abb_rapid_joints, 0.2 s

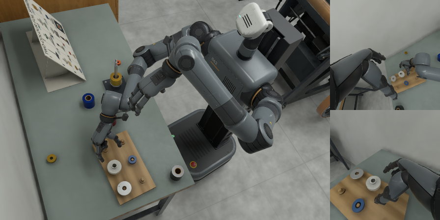R joints 47 32 -37 92 51 -64 54, 670 -10 880, -12 52 -85, 99 12 -6, 52, tips 17 -1 124, 28 93 125, 6 44 74, -13 40 66. L joints 110 49 -54 79 -101 103 -129, 534 13 1235, 0 0 -100, -100 0 0, 96, tips 17 13 122, 29 -106 123, 6 -107 125, -18 -107 121. Torso joints 554. Base. Camera 870 414 2058, -38 -35 -86, -82 55 14
T_ROB_R: MoveAbsJ [46.6,31.7,-36.7,92.5,51.1,-63.8,53.8], vmax, fine, tool0;
T_ROB_R: g_MoveTo 52.5;
T_ROB_R: Set_thumb [16.8,-0.8,123.6];
T_ROB_R: Set_index [27.8,92.8,125.2];
T_ROB_R: Set_middle [5.6,43.6,74.4];
T_ROB_R: Set_ring [-13.1,40.2,66.4];
T_ROB_L: MoveAbsJ [110.2,49.1,-53.9,78.6,-100.6,102.9,-128.6], vmax, fine, tool0;
T_ROB_L: g_MoveTo 96.0;
T_ROB_L: Set_thumb [16.9,12.6,122.0];
T_ROB_L: Set_index [29.1,-106.0,123.5];
T_ROB_L: Set_middle [5.6,-106.9,124.6];
T_ROB_L: Set_ring [-18.0,-107.0,121.0];
Set_torso [554.0];
Set_base [0.0,0.0,0.0];

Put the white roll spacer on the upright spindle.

T_ROB_R: MoveAbsJ [46.7,30.6,-37.3,91.3,50.0,-62.8,53.9], vmax, fine, tool0;
T_ROB_R: Set_thumb [16.9,-0.8,123.7];
T_ROB_R: Set_index [27.6,93.0,125.2];
T_ROB_R: Set_middle [5.6,43.6,74.5];
T_ROB_R: Set_ring [-13.3,40.3,65.7];
Set_base [-0.1,0.0,0.0];
